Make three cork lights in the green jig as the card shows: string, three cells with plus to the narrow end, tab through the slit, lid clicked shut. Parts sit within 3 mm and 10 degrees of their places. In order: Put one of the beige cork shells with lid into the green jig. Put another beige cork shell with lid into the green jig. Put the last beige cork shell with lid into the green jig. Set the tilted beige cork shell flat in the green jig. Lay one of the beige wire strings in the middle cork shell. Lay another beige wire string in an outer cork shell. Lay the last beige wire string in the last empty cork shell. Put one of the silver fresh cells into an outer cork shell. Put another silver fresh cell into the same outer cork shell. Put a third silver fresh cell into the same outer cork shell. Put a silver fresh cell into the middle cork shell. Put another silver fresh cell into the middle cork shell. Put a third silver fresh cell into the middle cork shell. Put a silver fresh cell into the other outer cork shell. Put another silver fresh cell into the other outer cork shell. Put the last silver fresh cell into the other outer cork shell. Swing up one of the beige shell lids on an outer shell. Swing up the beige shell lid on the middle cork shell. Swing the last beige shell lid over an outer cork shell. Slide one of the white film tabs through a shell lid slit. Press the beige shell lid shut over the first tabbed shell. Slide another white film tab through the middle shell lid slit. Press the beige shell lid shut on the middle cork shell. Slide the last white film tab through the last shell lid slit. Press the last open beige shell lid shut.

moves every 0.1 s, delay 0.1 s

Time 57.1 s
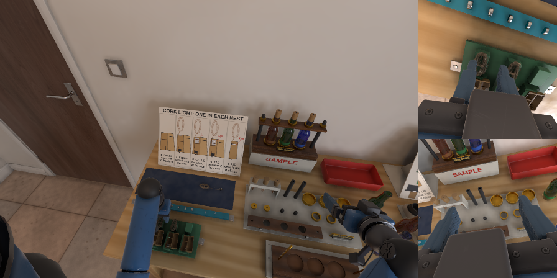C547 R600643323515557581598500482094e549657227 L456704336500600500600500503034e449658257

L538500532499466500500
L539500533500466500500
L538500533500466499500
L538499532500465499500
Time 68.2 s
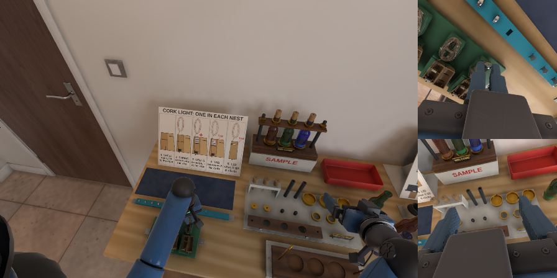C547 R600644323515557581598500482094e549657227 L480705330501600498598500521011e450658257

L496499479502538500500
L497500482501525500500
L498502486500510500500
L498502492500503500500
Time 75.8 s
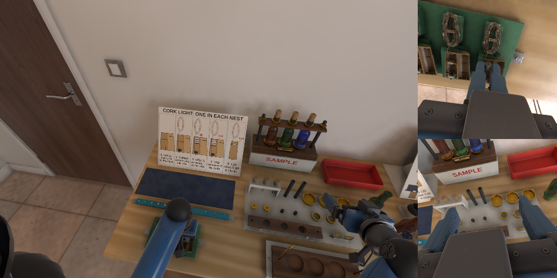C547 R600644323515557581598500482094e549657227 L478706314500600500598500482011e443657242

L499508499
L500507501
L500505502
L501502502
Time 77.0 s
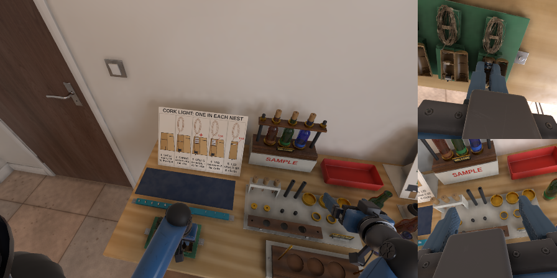C547 R600644323515557581598500482094e549657227 L477709314500600500598500482011e443657242

L499491502500497500500
L497491509500487500500
L495494518500474500504
L493497524500465500500
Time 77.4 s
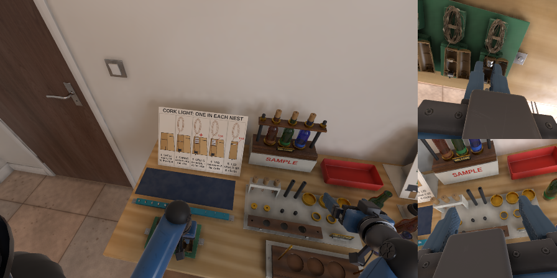C547 R600643323515557581598500482094e549657227 L477706317500600500600500497019e445657245

L492499526500461500500
L491500527500460500500
L491499527500459500500
L492499527500459500500
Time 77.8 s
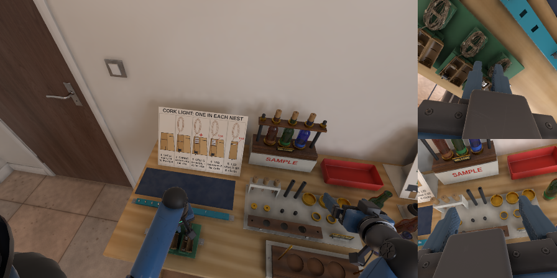C547 R600644323515557581598500482094e549657227 L473706328500600500585500553019e449658254

L492500527501459500500
L492501528501459500500
L492502529500460500500
L495508527500471500500
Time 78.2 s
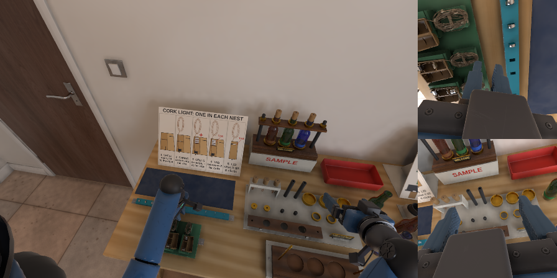C547 R600644323515557581598500482094e549657227 L469706341500600500538500593019e451657265

L499516523500486501500
L502517514500495501500
L502513506
L500507501
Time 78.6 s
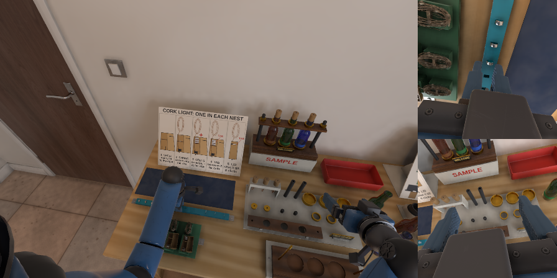C547 R600644322515557581598500482094e549657227 L469713349500600499517501599019e453656271

hold
L500500499
hold
L500500500500500500490
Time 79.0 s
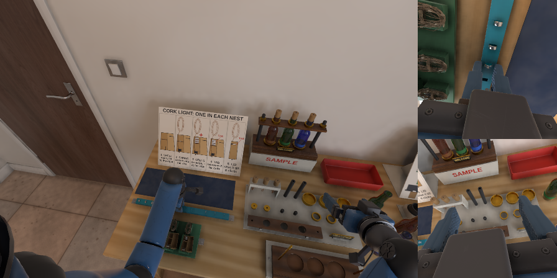C547 R600644323515557581598500482094e549657227 L469714349500600500518500598019e453656271

hold
L500500500
hold
hold
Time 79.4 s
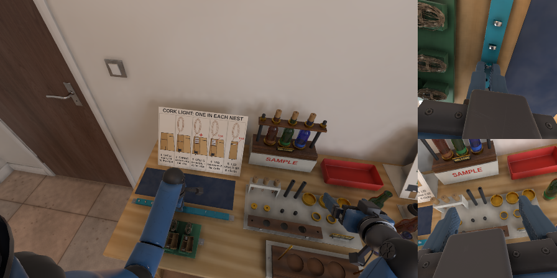C547 R600644323515557581598500482094e549657227 L469714349500600500518500598010e453656271

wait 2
L500494500500501499500
L501487499500503499500
L503482493500513500500
L506482486500525500500
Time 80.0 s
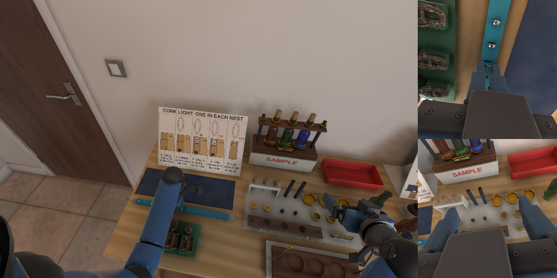C547 R600644323515557581598500482094e549657227 L469710348500600500522500598010e452656270

L508488480500535500500
L509495477500542500500
L510498476500544500500
L510498476500544500500
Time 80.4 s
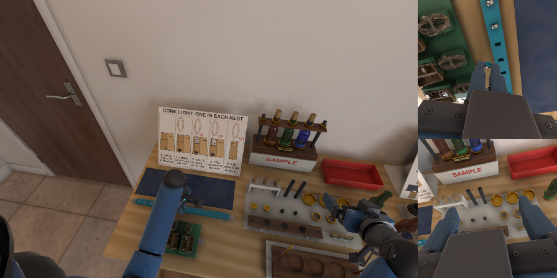C547 R600644323515557581598500482094e549657227 L473706340500600500570500571010e451657262

L510498476500544500500
L510498477500544500500
L510499477500542500500
L508500477499538500500
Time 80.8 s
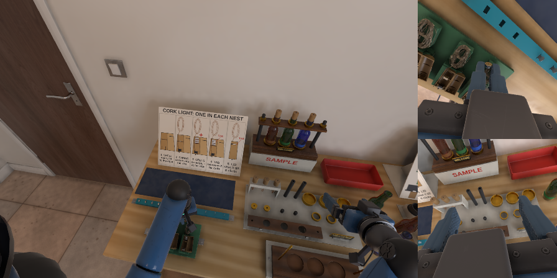C547 R600644323515557581598500482094e549657227 L477705329500600501599500513010e449658254

L504501480499524500500
L501501485500510500500
L499501491
hold
